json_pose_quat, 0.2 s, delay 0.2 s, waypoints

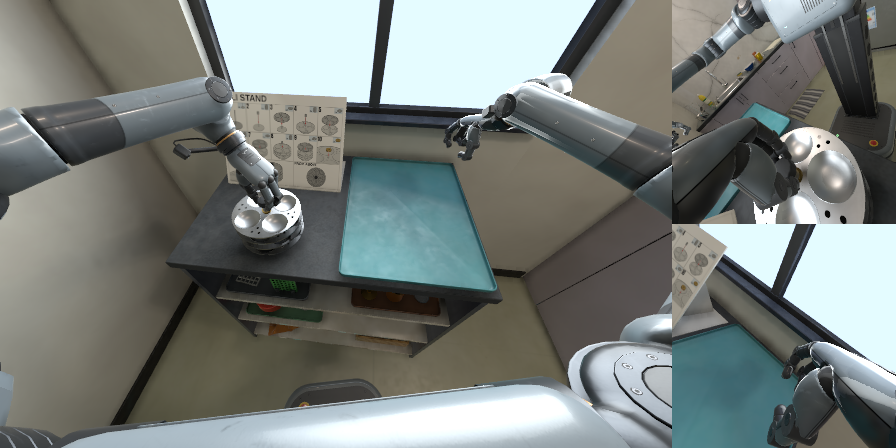R 674 -406 178, -1 17 -99, 100 6 0, 22, tips 17 20 107, 26 73 109, 6 43 74, -13 40 67. L 552 139 146, 1 0 -100, 55 83 1, 22, tips 19 -27 123, 25 -67 124, 6 -65 124, -14 -43 56. Base. Head -5 50. Camera 125 -8 545, 64 -6 -77, -9 -100 0
{"right": {"position": [0.674, -0.406, 0.178], "rotation": [0.061, -0.684, -0.724, -0.060], "gripper": 0.022, "thumb": [0.017, 0.020, 0.107], "index": [0.026, 0.073, 0.109], "middle": [0.006, 0.043, 0.074], "ring": [-0.013, 0.040, 0.067]}, "left": {"position": [0.552, 0.139, 0.146], "rotation": [0.005, 0.288, 0.958, 0.002], "gripper": 0.022, "thumb": [0.019, -0.027, 0.123], "index": [0.025, -0.067, 0.124], "middle": [0.006, -0.065, 0.124], "ring": [-0.014, -0.043, 0.056]}, "base": [0.000, 0.000, 0.000], "head": [-0.091, 0.872]}

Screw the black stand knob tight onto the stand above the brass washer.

{"right": {"position": [0.675, -0.406, 0.178], "rotation": [0.063, -0.683, -0.725, -0.059], "thumb": [0.017, 0.020, 0.108], "middle": [0.006, 0.044, 0.074]}, "left": {"position": [0.552, 0.139, 0.136], "rotation": [0.002, 0.402, 0.916, 0.002], "gripper": 0.006, "thumb": [0.021, -0.058, 0.112], "index": [0.024, -0.051, 0.119], "middle": [0.006, -0.052, 0.118], "ring": [-0.013, -0.043, 0.056]}, "base": [0.000, 0.000, 0.001]}
